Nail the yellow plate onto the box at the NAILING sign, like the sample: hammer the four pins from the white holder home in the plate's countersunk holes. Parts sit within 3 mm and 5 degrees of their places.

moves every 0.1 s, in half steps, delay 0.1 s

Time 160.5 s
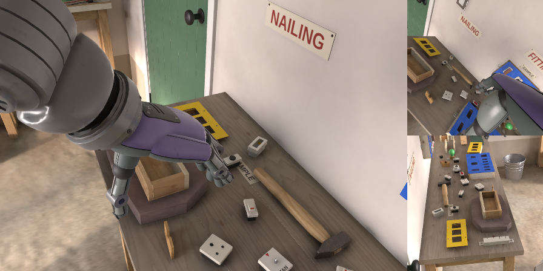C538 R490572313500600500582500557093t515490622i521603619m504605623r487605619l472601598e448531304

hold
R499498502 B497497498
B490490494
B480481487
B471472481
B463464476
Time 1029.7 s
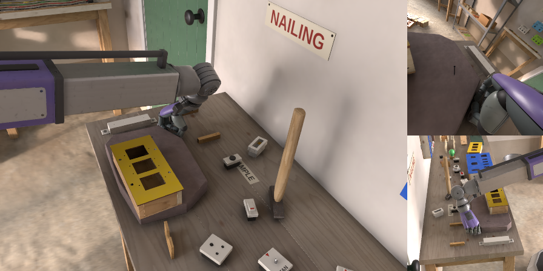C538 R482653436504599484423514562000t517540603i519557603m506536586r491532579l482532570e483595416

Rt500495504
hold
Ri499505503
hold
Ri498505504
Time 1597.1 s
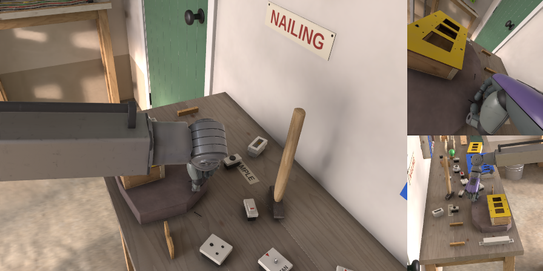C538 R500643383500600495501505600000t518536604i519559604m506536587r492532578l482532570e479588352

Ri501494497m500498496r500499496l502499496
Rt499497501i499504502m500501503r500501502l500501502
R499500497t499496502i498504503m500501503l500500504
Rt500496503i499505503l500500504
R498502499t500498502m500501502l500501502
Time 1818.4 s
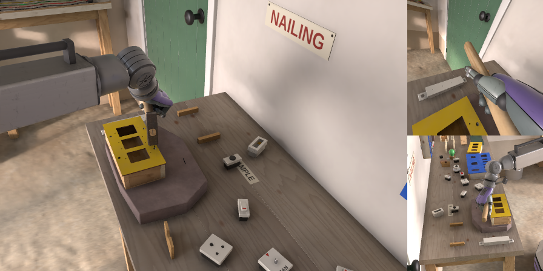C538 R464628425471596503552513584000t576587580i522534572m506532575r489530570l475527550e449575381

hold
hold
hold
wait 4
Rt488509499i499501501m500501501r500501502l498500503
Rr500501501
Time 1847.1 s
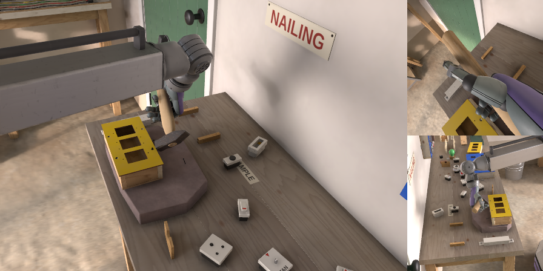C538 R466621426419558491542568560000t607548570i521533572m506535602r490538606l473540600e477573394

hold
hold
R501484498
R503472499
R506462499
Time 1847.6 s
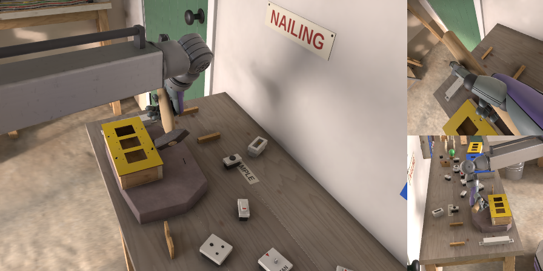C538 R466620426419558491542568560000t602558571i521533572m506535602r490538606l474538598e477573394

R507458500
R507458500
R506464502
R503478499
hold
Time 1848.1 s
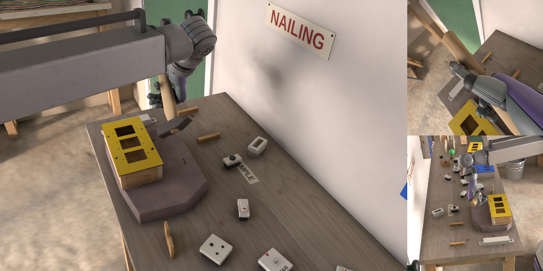C538 R468612427419558491542568560000t602558571i521533572m506535602r490538606l474538598e478565395

hold
hold
Rt496488509m500493491r502491491l502496496
Rt497486508m500492490
Rt504474505m499493490r501491491
Rt507468502m499497493r500493491l501498498
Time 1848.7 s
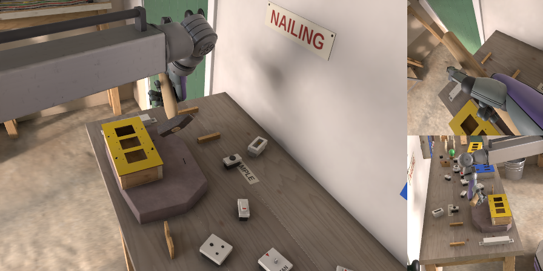C538 R468611427419558491542568560000t599548579i521533572m506529594r492530598l475536596e479564395

Rt505469501m500499494r500495492l500498499
Rt501476502m500499495r500496493
Rt499482501m500500495r500498495
Rt500487499m500500495r500499495
Rt499489500m500500496l501497498
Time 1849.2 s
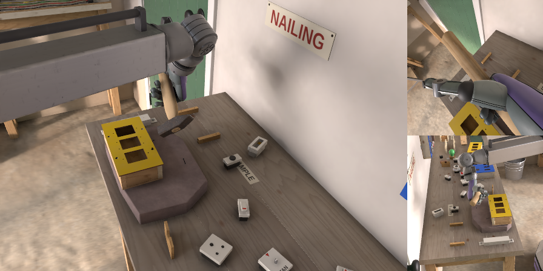C538 R468611427419558491542568560007t605508581i521533572m505527585r492524588l474537596e479564395

Rt499493501m500500495r500500496
hold
hold
Rm500501496r500500495l503497496
Rt492496508l503494495
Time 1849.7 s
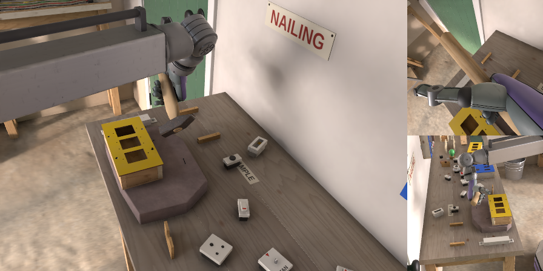C538 R468611427419558491542568560016t604499582i521533572m505527579r492524584l476536595e479564395

Rt489495511m500501496
Rt488495511m500501497l502496497
Rt488496511m500502496
Rt487496510i500501497l500498498
Rt487496510m501502497
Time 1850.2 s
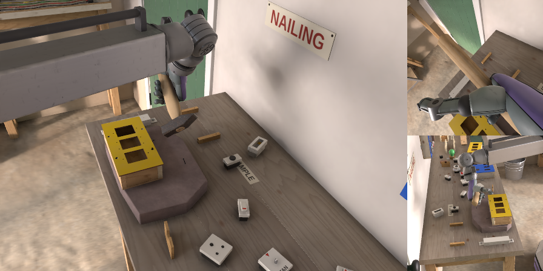C538 R468611427419558491542568560023t588493597i521533571m505529574r492524580l478533593e479564395

R499496497498500496500t486497509m501501497
Rt486497508m501500498
Rt485498508m500499499r500499499
hold
hold
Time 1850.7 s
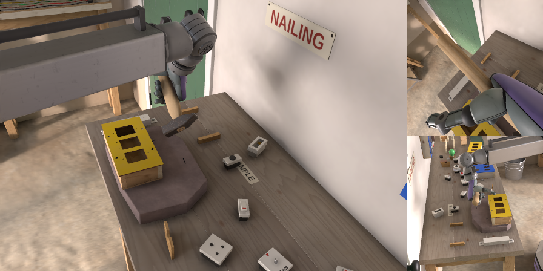C538 R468611427419558491543568560028t566488611i521533571m506529573r492524580l478533592e478564395

hold
Rt497500501m499500501l502498498
hold
Rm499500502
Rm499500501
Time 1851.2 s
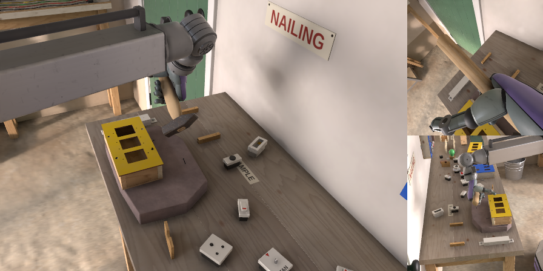C538 R468611427419558491543568560028t561488613i521533571m505529575r492523580l478533592e478564395

Rm500500499
hold
hold
Rt520539495i500501502m500501502r498502501l496497490
Rt522578480i500501501m500501501r498501500l496496490
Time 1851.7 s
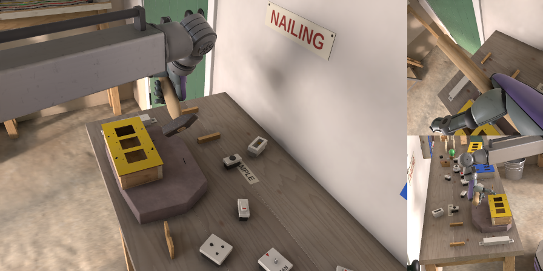C538 R468611427419558491543568560028t561488613i521533571m505529575r492523580l478532591e478564395

Rt498602466i500501500m500501500l497497492
Rt483576470r499501498l497500498
Rm500501498l497500498
Rm500501498r500501498l497500498
Rt487518490i500499495m500499495r500498495l498497496
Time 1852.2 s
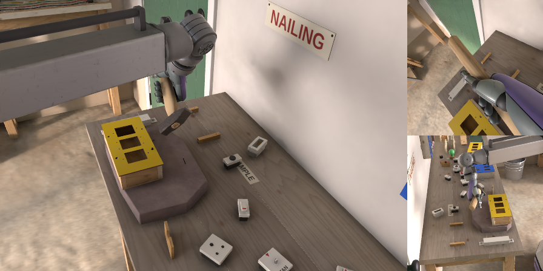C538 R468611427419558491543568560000t577578590i521535574m505530575r490526580l476532585e478564395

Rt488517491r500498495
hold
Ri500499495m500500495
Rm500500495r500499495
Ri500499494
hold
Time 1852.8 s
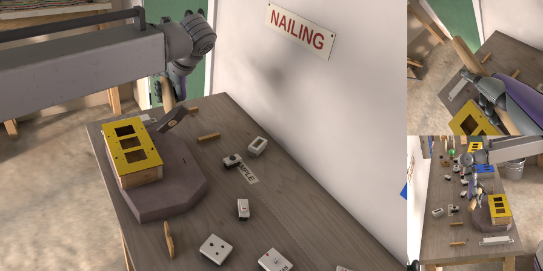C538 R468611427419558491543568560000t579577589i522536573m505530574r490524579l476531583e478564395

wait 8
R498494496498500492500
R496490495499500483500
R493486493499500473500
R489484491497498465500
R488484490498498460500
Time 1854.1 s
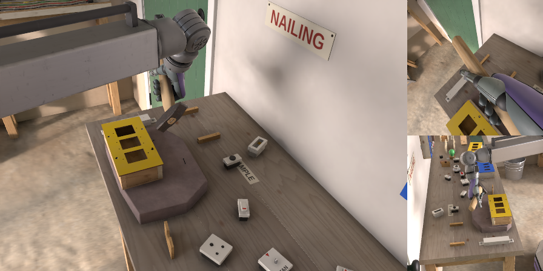C538 R467611426425565492549564560000t579577589i522536573m505530574r490524578l475531583e474561394

R488484490498500460500
R489484491498500460500
R488486490498500460500
R488486490498498460500
R488486490498498460500
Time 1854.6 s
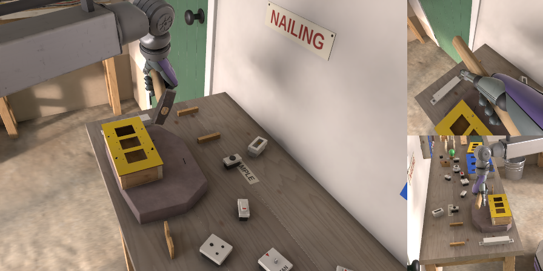C538 R466609424450586490566545560000t579577589i522536573m505530574r490524578l475531583e456555392

R488486490498500460500
R487488491498500463500
R488490492498500467500
R493490493497498476500
R496492495497498486500
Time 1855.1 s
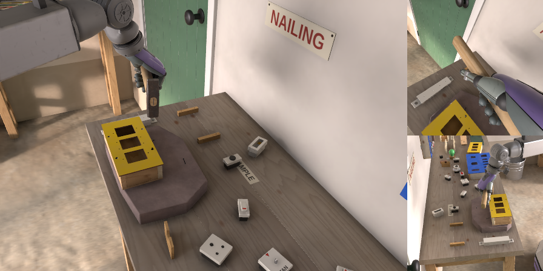C538 R464607423478597490577523560000t579578588i522536573m505530574r490524578l475531583e439553389

R498494496499500494500
hold
hold
R499496497
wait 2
R494496501498496499500
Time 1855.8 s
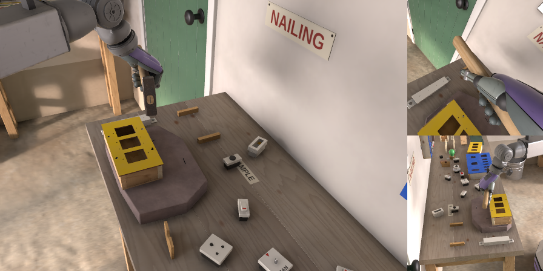C538 R464607422484598489578519560000t579578588i522536573m506530574r490524578l475531583e436554388

R489496502501494498500
R489496502
R496518499
R500634500
R501716498
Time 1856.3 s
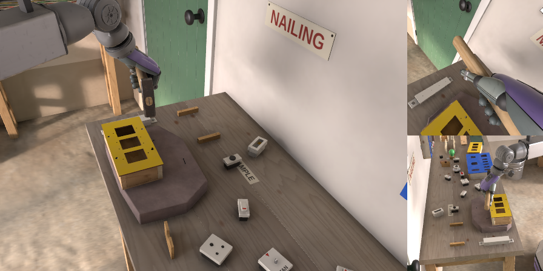C538 R462610423485598490576518562000t579578588i522536573m506530574r490524578l475530583e435555388

R499568497
R501346496
R497300493m500500494r500499494l500499498
R497422493
R500620500
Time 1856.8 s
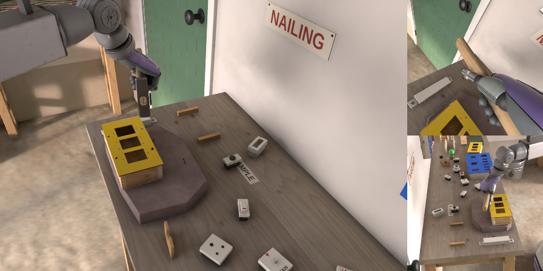C538 R462608423485598490576518562000t580580586i522536573m506529574r490524578l475529581e435556388

R502716501l500499498
R499568497
R501346496
R499298494l499499498
R497422493
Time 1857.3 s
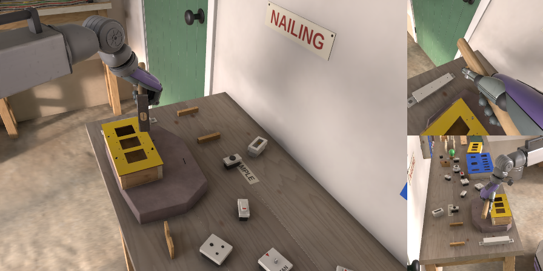C538 R462612423485598491576518562000t580581585i522536573m506529574r490525578l475529580e435564388

R500620500m499500494l500499498
R503718499
R501570498l500499498
R499348497
R496294495
